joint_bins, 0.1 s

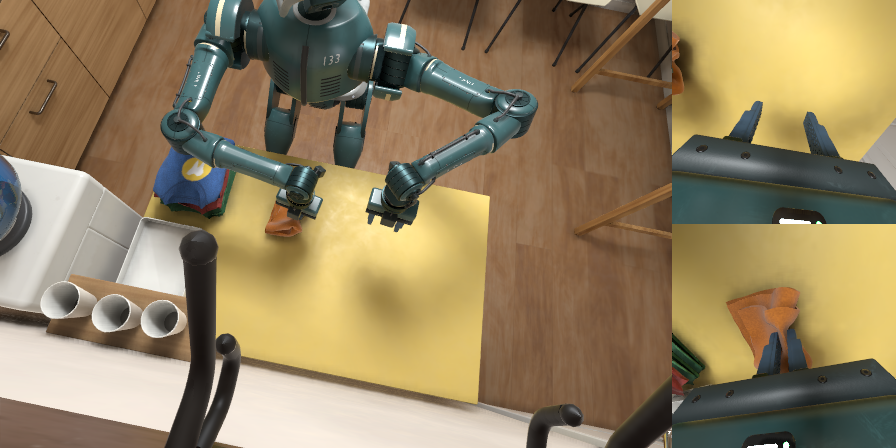R joints 89 5 -91 86 -92 94 -89, 426 39 816, 0 -9 -100, 16 98 -9, 11. L joints 122 58 -115 111 103 -84 43, 436 270 910, 8 0 -100, 9 100 0, 59. Torso joints 261. Base. Camera 776 159 1796, -33 -1 -94, -19 98 6

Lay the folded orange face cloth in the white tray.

131 133 132 131 132 131 130 13 128 128 128 128 128 128 128 136 128 128 128 128
